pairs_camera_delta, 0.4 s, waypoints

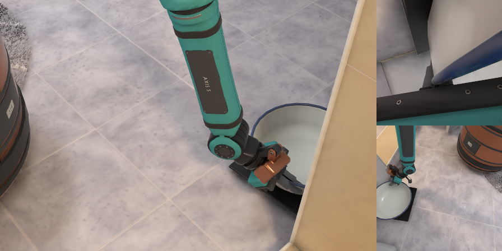R 262 150 1262, 76 55 33, 41 -81 41, 3. Camera 1096, 1 -69 -72

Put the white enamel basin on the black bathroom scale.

position x=+0 y=+0 z=+0 rotation rx=+0.4 ry=-0.1 rz=+0.1 grip=+27
